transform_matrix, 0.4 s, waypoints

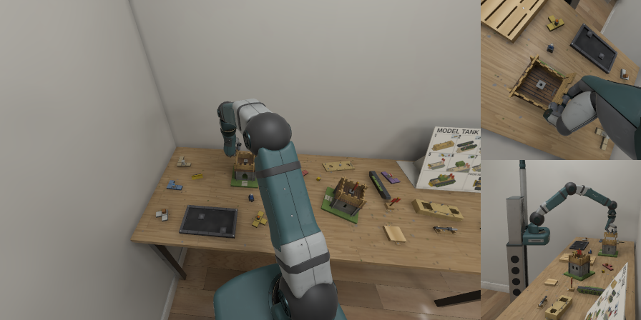R 673 22 945, 54 -30 -79, -68 40 -62, 0, tips 34 37 105, 20 35 106, 6 43 74. Base. Camera 19 154 1552, 68 -17 -71, -24 -97 0
matrix: -0.503 -0.676 0.538 0.673 -0.864 0.403 -0.301 0.022 -0.013 -0.616 -0.787 0.945; gripper: 0.000; thumb: 0.034 0.037 0.105; index: 0.020 0.035 0.106; middle: 0.006 0.043 0.074
base: 0.000 0.000 0.000

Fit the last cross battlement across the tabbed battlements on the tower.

matrix: -0.503 -0.676 0.538 0.673 -0.864 0.403 -0.302 0.020 -0.013 -0.617 -0.787 0.935; thumb: 0.032 0.038 0.105
